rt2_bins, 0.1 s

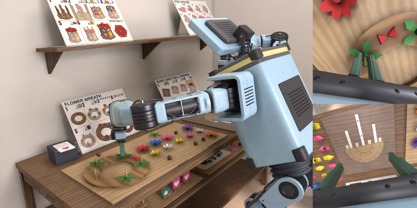R 424 -370 285, 0 0 -100, 0 100 0, 110. L 514 444 45, -1 0 -100, -78 63 0, 16. Base. Camera -467 1177 600, 68 -69 -26, -72 -69 -6

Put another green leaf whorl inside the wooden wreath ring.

0 128 128 128 128 128 128 0 128 128 127 128 128 128 237 128 128 128
